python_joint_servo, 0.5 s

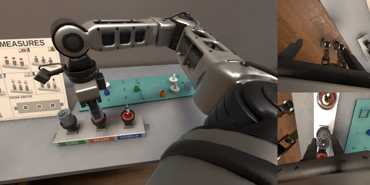R joints 97 47 -87 121 99 -95 7, 363 -154 1003, 0 0 -100, 92 -38 0, 36. L joints 141 40 -123 83 -54 98 -145, 452 251 1178, 0 0 -100, 0 -100 0, 110. Torso joints 402. Base. Head -47 41. Camera 97 -62 1284, 51 -56 -65, -74 -68 0
right.servo_j([1.695, 0.816, -1.512, 2.106, 1.721, -1.655, 0.122])
right.gripper.move(0.036)
left.servo_j([2.453, 0.695, -2.139, 1.453, -0.944, 1.715, -2.530])
left.gripper.move(0.110)
torso.move(0.402)
base.move(0.000, 0.000, 0.000)
head.move(-0.826, 0.709)

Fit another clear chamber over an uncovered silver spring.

right.servo_j([1.679, 0.818, -1.521, 2.112, 1.702, -1.643, 0.122])
right.gripper.move(0.048)
